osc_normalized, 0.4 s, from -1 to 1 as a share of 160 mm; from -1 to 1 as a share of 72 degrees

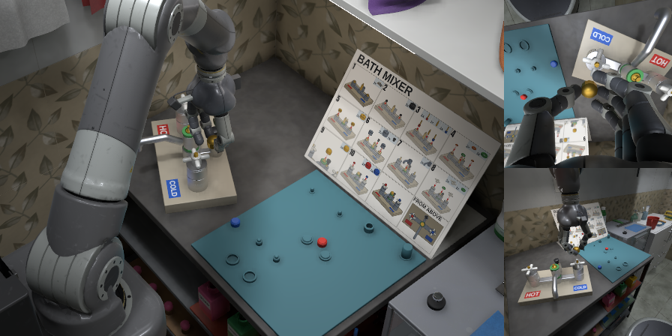R 557 288 178, 0 -1 -100, 23 97 -1, 27, tips 0 -24 175, 30 16 177, 0 27 179, -30 18 177. Base. Camera -219 -719 1343, 47 53 -71, 75 -66 0

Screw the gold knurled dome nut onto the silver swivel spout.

[0.065, 0.541, -0.002, 0.006, -0.001, 0.163, 0.84, 0.000, 0.000, 0.000, 0.000, 0.000, 0.000, 0.000, 0.000, 0.000, 0.000, 0.000, 0.000, 0.000, 0.000, 0.000]
